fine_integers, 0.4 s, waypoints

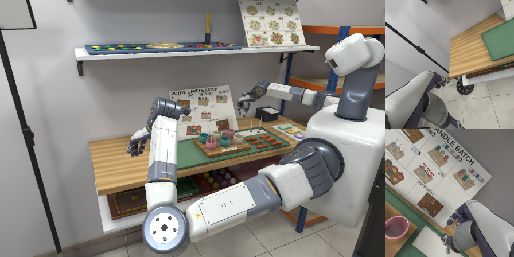R 696 -496 146, 8 -2 -100, 96 -28 8, 11, tips 15 29 124, 15 66 126, 7 43 74, -10 40 66, -21 39 59. L 539 317 236, 0 0 -100, -100 0 0, 96, tips 15 12 123, 21 -106 124, 4 -106 125, -12 -107 122, -28 -104 102. Base. Camera -95 791 675, 62 -68 -39, -73 -68 2
69612,-49550,14552,24579,18497,738,1080,1476,2865,12428,1517,6552,12557,675,4337,7392,-955,3999,6588,-2144,3901,5938,53897,31668,23555,22210,-22207,11,9600,1510,1203,12308,2108,-10566,12423,402,-10620,12530,-1250,-10691,12154,-2810,-10437,10221,0,0,0

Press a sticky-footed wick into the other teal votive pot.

67767,-58351,13032,24882,18220,649,1068,1472,2876,12427,1479,6540,12489,671,4344,7410,-956,3998,6598,-2128,3903,5946,53878,31659,23574,22218,-22209,1,9600,1510,1203,12308,2108,-10566,12423,402,-10620,12530,-1250,-10691,12154,-2810,-10437,10222,-1,-7,0
